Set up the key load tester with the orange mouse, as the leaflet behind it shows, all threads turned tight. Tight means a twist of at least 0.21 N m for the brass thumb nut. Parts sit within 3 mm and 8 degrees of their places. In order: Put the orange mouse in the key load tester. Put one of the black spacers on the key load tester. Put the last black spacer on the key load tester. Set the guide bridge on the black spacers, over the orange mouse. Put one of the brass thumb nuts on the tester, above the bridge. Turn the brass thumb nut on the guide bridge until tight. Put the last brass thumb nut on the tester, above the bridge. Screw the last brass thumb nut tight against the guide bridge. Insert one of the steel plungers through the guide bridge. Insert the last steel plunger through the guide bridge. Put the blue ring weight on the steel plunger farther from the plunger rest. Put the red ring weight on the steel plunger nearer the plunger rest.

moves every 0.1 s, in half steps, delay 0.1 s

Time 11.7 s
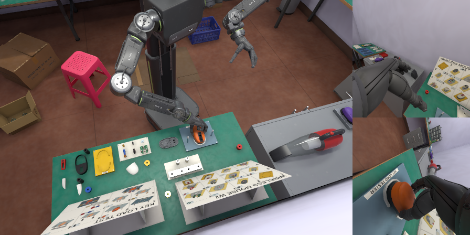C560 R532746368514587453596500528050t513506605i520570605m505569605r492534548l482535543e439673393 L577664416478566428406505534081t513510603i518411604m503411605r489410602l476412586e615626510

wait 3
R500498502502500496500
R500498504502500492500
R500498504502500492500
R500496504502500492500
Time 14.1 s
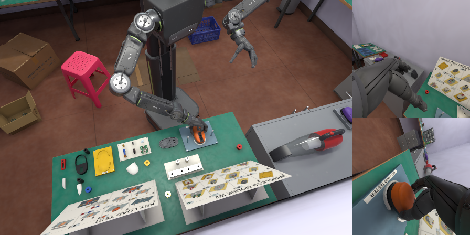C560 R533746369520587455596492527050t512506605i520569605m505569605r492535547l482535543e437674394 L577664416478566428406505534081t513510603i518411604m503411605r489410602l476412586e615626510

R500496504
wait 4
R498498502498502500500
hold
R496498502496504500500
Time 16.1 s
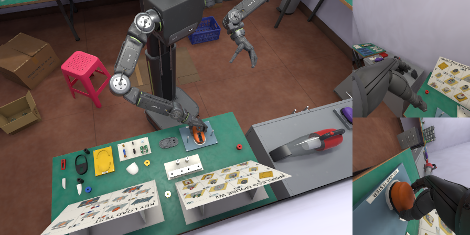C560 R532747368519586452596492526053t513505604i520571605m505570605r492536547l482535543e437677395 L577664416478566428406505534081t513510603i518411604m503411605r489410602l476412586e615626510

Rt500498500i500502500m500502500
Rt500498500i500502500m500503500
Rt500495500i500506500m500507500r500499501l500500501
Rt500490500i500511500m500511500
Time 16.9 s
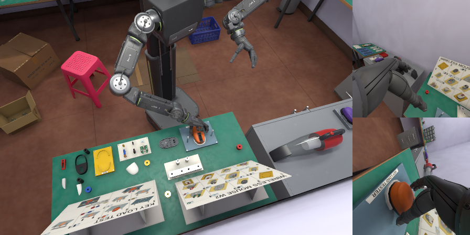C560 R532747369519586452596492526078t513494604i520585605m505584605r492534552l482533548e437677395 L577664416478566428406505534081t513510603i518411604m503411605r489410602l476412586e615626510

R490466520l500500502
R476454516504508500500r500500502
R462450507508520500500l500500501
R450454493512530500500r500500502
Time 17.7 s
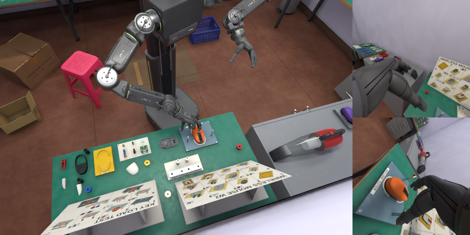C560 R518734366507592460600491497078t513494604i520585605m505584605r492534555l482533550e423669399 L577664416478566428406505534081t513510603i518411604m503411605r489410602l476412586e615626510

R444474471516538500500
R442478471516538500500
R440484471516538500500
R440498471516538498500
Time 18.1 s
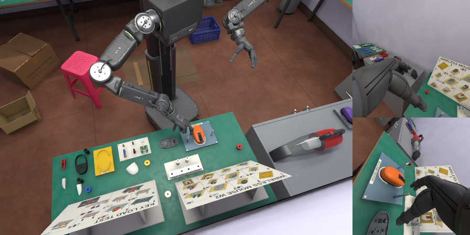C560 R507730361498595470596493472078t513494604i520585605m505584605r492534555l482533550e418665401 L577664416478566428406505534081t513510603i518411604m503411605r489410602l476412586e615626510

R440510471516538494500
R440518469514538492500
R440520469514538492500
R440522471514538494500
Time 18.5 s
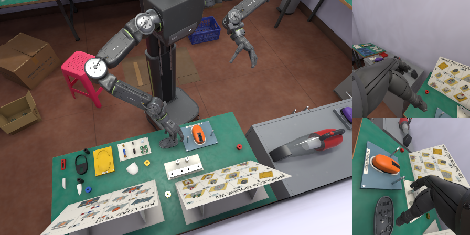C560 R495733355497598480586493449078t513494604i520585605m505584605r492534555l482533550e414662404 L577664416478566428406505534081t513510603i518411604m503411605r489410602l476412586e615626510

R440522471514538494500
R438524471514538492500
R440522471514538492500
R456514481510528494500
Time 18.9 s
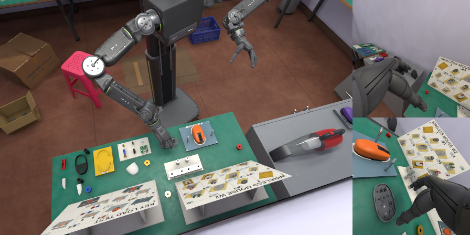C560 R484738350498600490570495429078t513494604i520585605m505584605r492534555l482533550e411661406 L577664416478566428406505534081t513510603i518411604m503411605r489410602l476412586e615626510

hold
R494500500
hold
hold
hold
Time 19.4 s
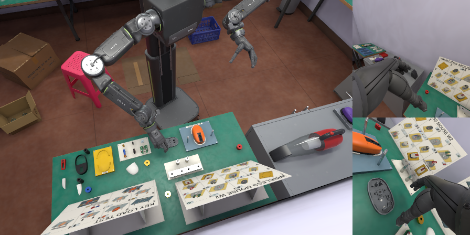C560 R481739348499600493566495425078t513494604i520585605m505584605r492534555l482533550e411661406 L577664416478566428406505534081t513510603i518411604m503411605r489410602l476412586e615626510

B505499494
B515495483
B528491469
B538488458
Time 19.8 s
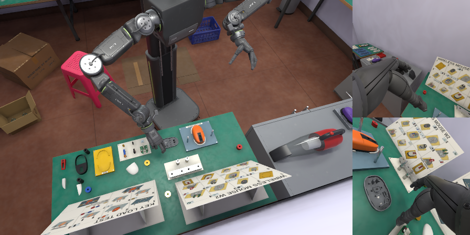C560 R473738342498600492561495421078t513494604i520585605m505584605r492534555l482533550e408661404 L573664404473566430408505540081t513510603i518411604m503411605r489410602l476412586e617626497

B545486450
B547484447
B546485448
B541486454
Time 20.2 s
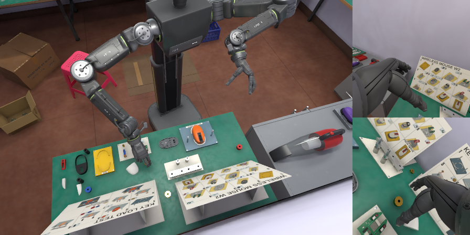C560 R457739327497600493549496413078t513494604i520585605m505584605r492534555l482533550e399661398 L564665373463566435415504552081t513510603i518411604m503411605r489410602l476412586e620626458

B533489462
B523493474
B511497488
hold
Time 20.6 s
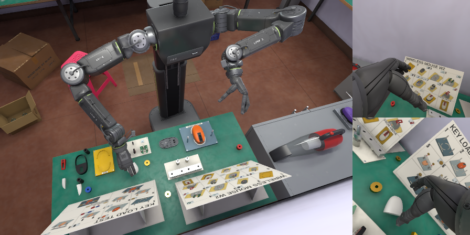C560 R445739320497600494542496409078t513494604i520585605m505584605r492534555l482533550e394661396 L556665357458566438420504559081t513510603i518411604m503411605r489410602l476412586e620626437

hold
hold
hold
hold
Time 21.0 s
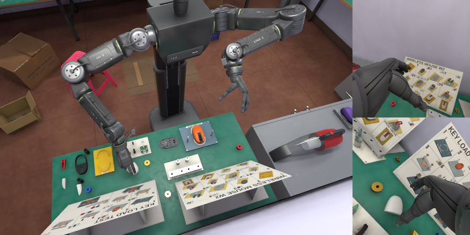C560 R445739321497600493542495409078t513494604i520585605m505584605r492534555l482533550e394661396 L556664359458566438419505559081t513510603i518411604m503411605r489410602l476412586e620626437

hold
hold
hold
hold
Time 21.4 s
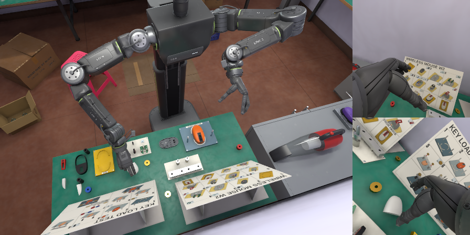C560 R445739321497600493542495409078t513494604i520585605m505584605r492534555l482533550e394661396 L556664358458566438420505559081t513510603i518411604m503411605r489410602l476412586e620626437

hold
hold
hold
Ri498501500m499490499
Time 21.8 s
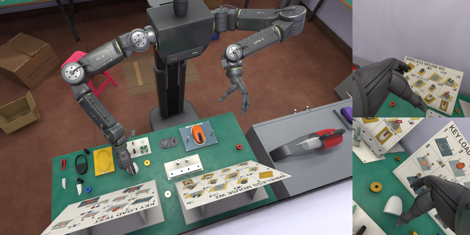C560 R445739321497600493542495409078t513494604i520585605m505584605r492534555l482533550e394661396 L556665358458566438419505559081t513510603i518411604m503411605r489410602l476412586e620626437

Rt500498499i496503499m499472491
Rt500497499i494503499m499457473
Rt500496499i495503499m500464462
Ri496502499m501481467
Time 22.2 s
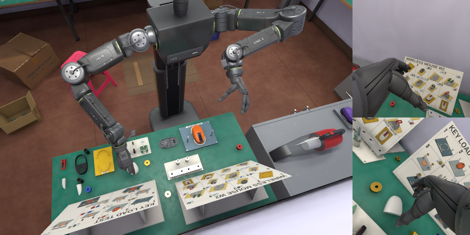C560 R445739321497600493542495409061t513490603i514589604m504539574r492534555l482533550e394661396 L556664358458566438419505559081t513510603i518411604m503411605r489410602l476412586e620626437

Rm501495483
Rm501499494
hold
R492498500499506498500t500504501i500496501
R468498498501518491500t500510501i500490501
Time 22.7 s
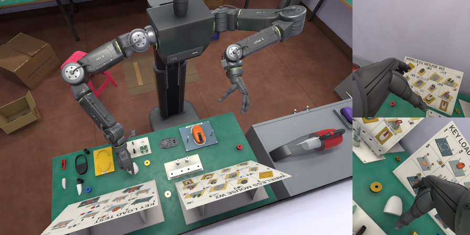C560 R445739321497600493541495409060t513489603i513587605m505537563r492534555l482533550e394661396 L556664358458566438419505559081t513510603i518411604m503411605r489410602l476412586e620626437

R443498493502532487500t500511501i500488500
R428498491503540482500t500513500
R426498492503540482500t500512500i500492499
R426498492503540482500t500512500
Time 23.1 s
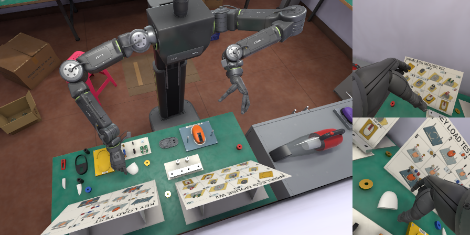C560 R435739319505600495522494403039t513503605i513574605m506537563r492534555l482533550e392658399 L556664358458566438420505559081t513510603i518411604m503411605r489410602l476412586e620626437

R428498491503540482500t500506500i500494500
R428498491503542482500t500504500i500494500
R428498491503542484500t500503500
R428498491503540482500t500501500
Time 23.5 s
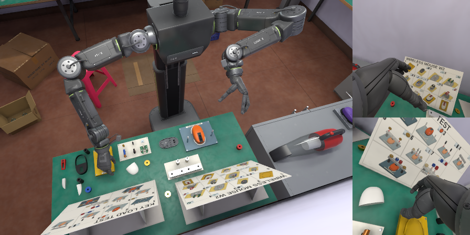C560 R420739317516599494492495400026t513512605i513565605m506537563r492534555l482533550e391656401 L556664358458566438419505559081t513510603i518411604m503411605r489410602l476412586e620626437

R429498493501540483500t500499500
R427498494497540484500t500502500i500497500
R429498493493542485500t500509499i501491499m500500498r500500498l500500499
R429498493491542486500t500501500i500501500m499500500r499500500l500499500
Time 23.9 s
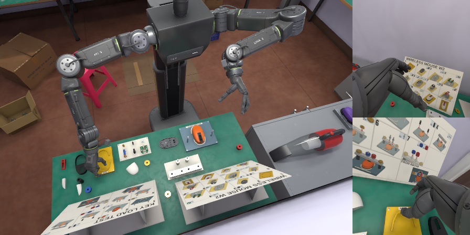C560 R407739315525596488467497406021t513515604i513561605m506537562r492534555l482533550e390655402 L556664358458566438419505559081t513510603i518411604m503411605r489410602l476412586e620626437

R429498493491540484500
R429498493491540484500m500500501r500500501
R429498493491540484500
R429498493491542486500
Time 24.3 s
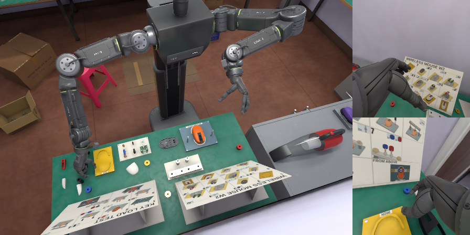C560 R395739313530593477446497416024t513514605i513564605m505537563r492534555l482532550e390654403 L556664358458566438419505559081t513510603i518411604m503411605r489410602l476412586e620626437

R431498494491542486500
R431500494491542484500
R440500496491536486500
R463498497
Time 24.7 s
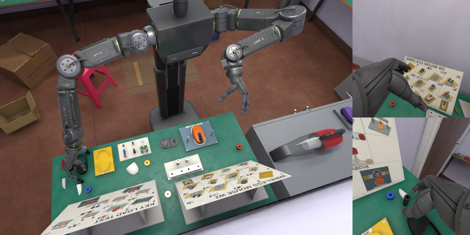C560 R381739311531588463424500435024t513514605i513565605m505537563r492534555l482532550e390656402 L556664358458566438419505559081t513510603i518411604m503411605r489410602l476412586e620626437

R485496500
hold
hold
hold
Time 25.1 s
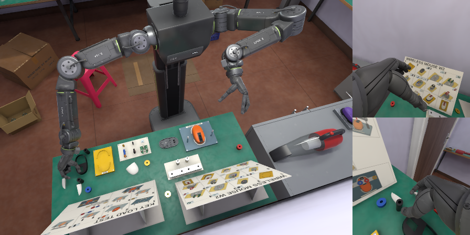C560 R379739310531587461422500438024t513514605i513565605m505537563r492534555l482532550e391656402 L556664358458566438419505559081t513510603i518411604m503411605r489410602l476412586e620626437

R508520493500502500500
R514540485
R517550480
R515542483
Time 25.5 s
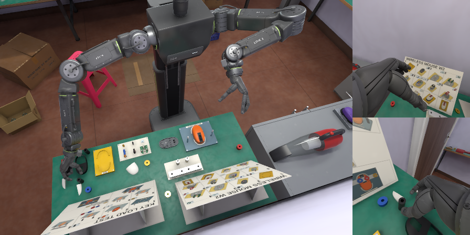C560 R381745308531587461421500438024t513514605i513565605m505537563r492534555l482532550e393662399 L556664358458566438419505559081t513510603i518411604m503411605r489410602l476412586e620626437

R513528488
R509516495
R506508498
R504504501
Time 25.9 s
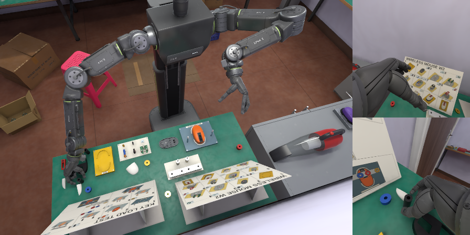C560 R382749306531587461421500438024t513514605i513565605m505537563r492534555l482532550e395666397 L556664358458566438419505559081t513510603i518411604m503411605r489410602l476412586e620626437

hold
hold
hold
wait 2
Re499514509
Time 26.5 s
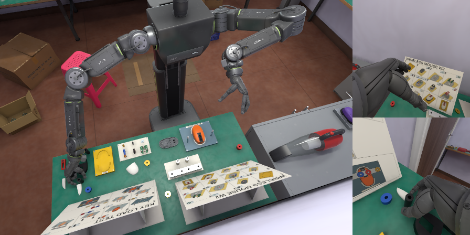C560 R382750306531587461421500438024t513514605i513565605m505537563r492534555l482532550e395667397 L556664358458566438419505559081t513510603i518411604m503411605r489410602l476412586e620626437

Re497522518
Re497528518
Re498528515
Re499530517
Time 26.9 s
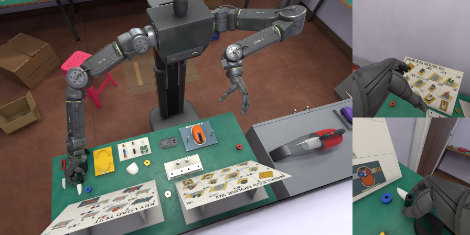C560 R382750306531587461421500438024t513514605i513565605m505537563r492534555l482532550e395671400 L556664358458566438419505559081t513510603i518411604m503411605r489410602l476412586e620626437

Re501534523
Re503540522
R501498502498500501500e507548523
Re512554526
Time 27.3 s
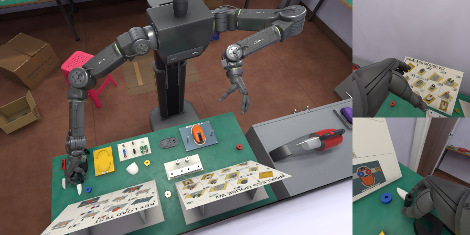C560 R382750306530587461421500438024t513514605i513565605m505537563r492534555l482532550e395677404 L556664358458566438419505559081t513510603i518411604m503411605r489410602l476412586e620626437

Re519562526
Re526568523
Re534572521
R501496502e542574514
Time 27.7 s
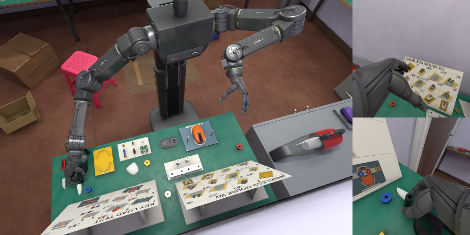C560 R382750306531587461421500438024t513514605i513565605m505537563r492534555l482532550e399689408 L556664358458566438419505559081t513510603i518411604m503411605r489410602l476412586e620626437

Re542562508
hold
R501498504
hold
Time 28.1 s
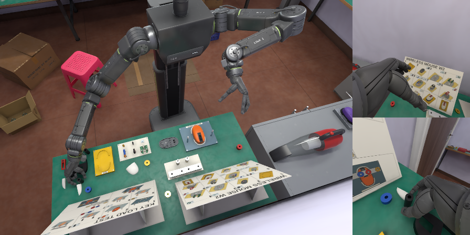C560 R382750306530587461421500438024t513514605i513565605m505537563r492534555l482532550e404697410 L556664358458566438419505559081t513510603i518411604m503411605r489410602l476412586e620626437

hold
hold
Rt500505500i500496500
Rt500506500
Ri500496500
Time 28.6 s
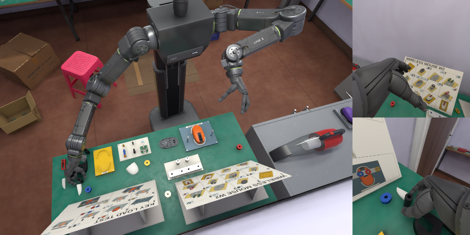C560 R382750306530587461421500438021t513516605i513563605m505537563r492534555l482532550e404697410 L556664358458566438420505559081t513510603i518411604m503411605r489410602l476412586e620626437

Rt500505500i500496500
Rt500504500i500496500
Rt500504500i500496500
Rt500504500i500496500
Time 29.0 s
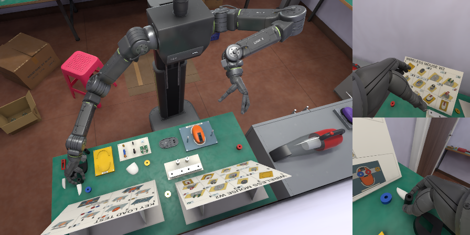C560 R382750306530587461421500438012t513522605i513558605m505537563r492534555l482532550e404697410 L556664358458566438419505559081t513510603i518411604m503411605r489410602l476412586e620626437

Rt500504500i500496500
Rt500504500i500496500
Rt500505500i500496500
Rt500502499i500499499
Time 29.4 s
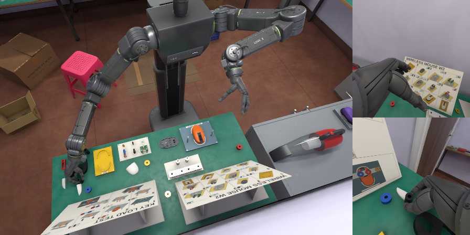C560 R382750306530587461421500438007t513526605i513554606m505537563r492534555l482532550e404697410 L556664358458566438419505559081t513510603i518411604m503411605r489410602l476412586e620626437

R501498502t500508497i501492497m500500499r500500499l500501499
Rt501514495i502486495m500500497r500500497l501500498
Rt501517494i503483494
R501490502m500500497l501500498
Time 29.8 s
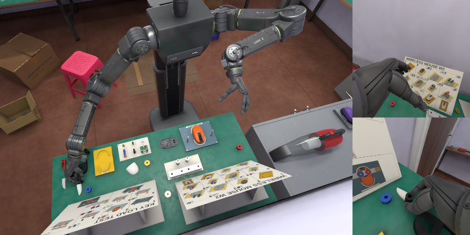C560 R382750306530587461421500438005t513527604i513553605m505537561r492534554l483533549e404697410 L556664358458566438419505559081t513510603i518411604m503411605r489410602l476412586e620626437

R501472504m500500497r500500498l500500498
R508454506500496500500i502485495r500500498l500500498
R522440510500490500500m500500497r500500498l500500498
R543438518500482500500
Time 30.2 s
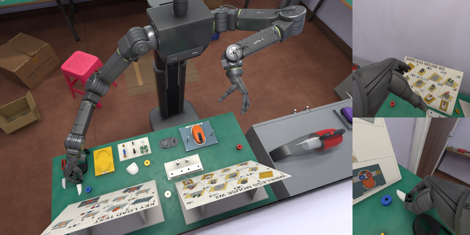C560 R384743306531587462423500436005t513527604i514553605m506537557r492534551l483533546e401695412 L556664358458566438420505559081t513510603i518411604m503411605r489410602l476412586e620626437

R572452530500478500500t502516494m500500497r500500498l500500498
R596468539500476500500
R611478545500476500500
R615480546499474498500i502484494m500501498r500501498l500501499
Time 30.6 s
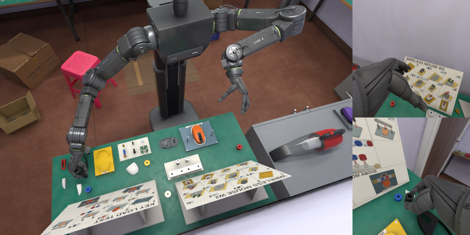C560 R399736312535587466432499426005t513528604i514553605m506537554r492534549l482533544e398695420 L556664358458566438419505559081t513510603i518411604m503411605r489410602l476412586e620626437

R615482546499474498500
R614482544499474498500
R615482546499474498500
R615482546501474497500r499501499l500501499e501504516
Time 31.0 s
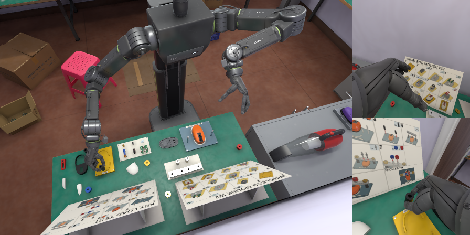C560 R420733320541587472445499417005t513528604i513553605m506538553r492535548l482534544e399697426 L556664358458566438419505559081t513510603i518411604m503411605r489410602l476412586e620626437

R615482546502474499500e499502511
R614482544500474500500e501504504
R614482544499474498500e506508500
R615484546499474498500e509510495
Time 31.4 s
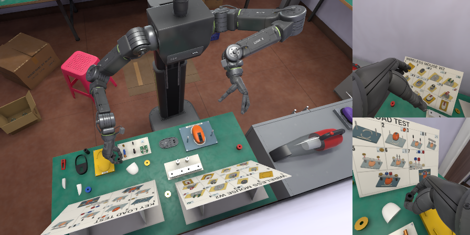C560 R438731327544587478457499410005t513528604i513553605m506538553r491535547l482535543e400698428 L556664358458566438419505559081t513510603i518411604m503411605r489410602l476412586e620626437

R615484546501474497500
R615486546502474499500
R615486546500474500500
R616488543499474498500
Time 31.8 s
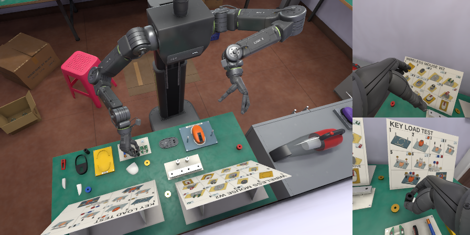C560 R462728336547587487473500404005t513528604i513553605m506538553r491535547l482535543e402701425 L556664358458566438419505559081t513510603i518411604m503411605r489410602l476412586e620626437

R616488543499474498500
R614488544501474497500
R615486546499474498500
R617486545499474498500
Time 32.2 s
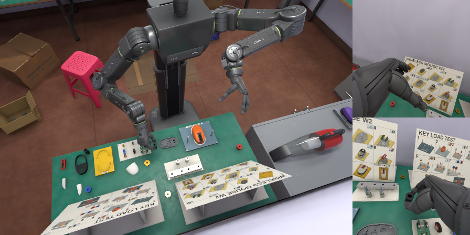C560 R480726343549587493487500401005t513528604i513553605m506538553r491535547l482535543e409706420 L556664358458566438419505559081t513510603i518411604m503411605r489410602l476412586e620626437

R617486545500474500500
R614488544500474500500e561530456
R609488541500476500500
R600492538501478497500
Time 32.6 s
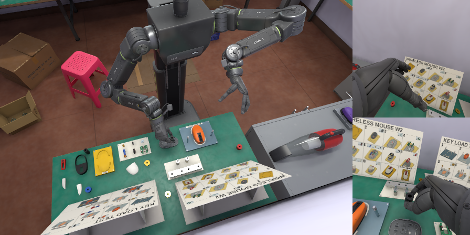C560 R501724352549587501502500400005t513528604i513553605m506538553r491535547l482535543e420712413 L556664358458566438419505559081t513510603i518411604m503411605r489410602l476412586e620626437

R584500532501480497500
R560508525499486498500
R534512514500492500500
R515510508
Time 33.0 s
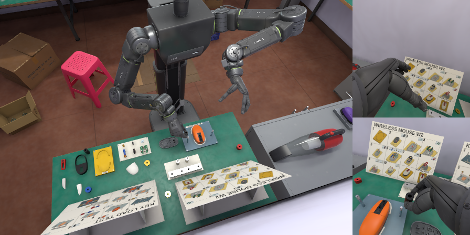C560 R515725357549587506513500401005t513528604i513553605m506538553r491535547l482535543e428716410 L557664358458566438419505559081t513510603i518411604m503411605r489410602l476412586e620626437

R506508505499498498500
hold
hold
hold
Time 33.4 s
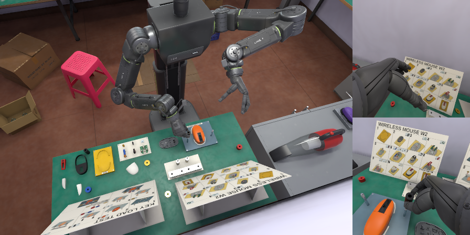C560 R516726357549587507514500401005t513528604i513553605m506538553r491535547l482535543e429716411 L556664358458566438419505559081t513510603i518411604m503411605r489410602l476412586e620626437

hold
hold
hold
R498500501
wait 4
R501504502
R501508502
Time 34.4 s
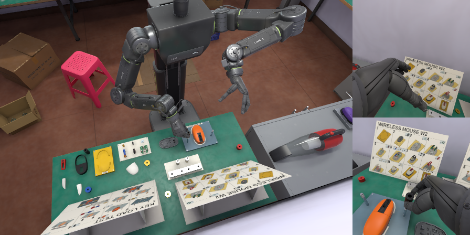C560 R516727357549587507514500401005t513528604i513553605m506538553r491535547l482535543e428716411 L556664358458566438419505559081t513510603i518411604m503411605r489410602l476412586e620626437

R501512502
R501512504499500503500
R499512504
R499510503
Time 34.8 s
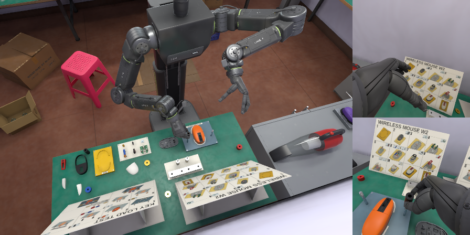C560 R516729357548587506514499401005t513528604i513553605m506538553r491535547l482535543e428717412 L556664358458566438419505559081t513510603i518411604m503411605r489410602l476412586e620626437

R499510503500500500500
R499510503
R501512502
R501512502
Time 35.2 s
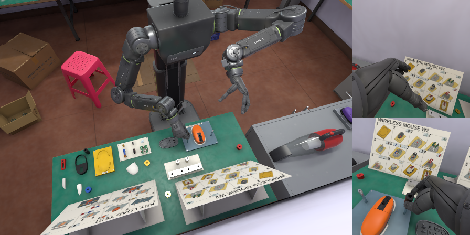C560 R516731357548587507514499401005t513528604i513553605m506538553r491535547l482535543e428717413 L556664358458566438419505559081t513510603i518411604m503411605r489410602l476412586e620626437

R501512502
R499510503
R499510503
R498510501
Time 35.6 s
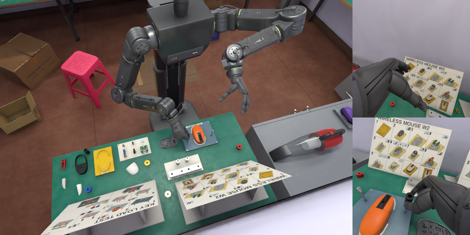C560 R516733357548587506514499401005t513528604i513553605m506538553r491535547l482535543e428717414 L556664358458566438419505559081t513510603i518411604m503411605r489410602l476412586e620626437

R498512501
R499510503
hold
hold
